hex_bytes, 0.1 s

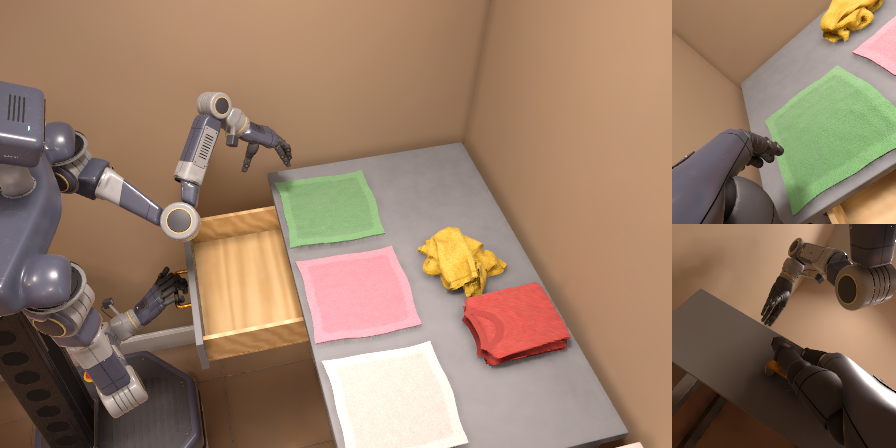R -420 1490 1137, 78 40 48, 33 -92 21, 0, tips 64 95 80, 23 79 105, 4 84 111, -13 79 106, -33 66 90. L -186 1219 1365, 0 100 0, -97 0 -23, 96, tips 15 12 123, 21 -106 124, 4 -106 125, -13 -107 122, -28 -104 102. Base. Camera 2180, 0 73 68, 100 0 0

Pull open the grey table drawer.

7F78797D8800800800FFF800800800800800800800800800800800800800800800800800800800800800000800800800800800800800800800800800800800800800800800800
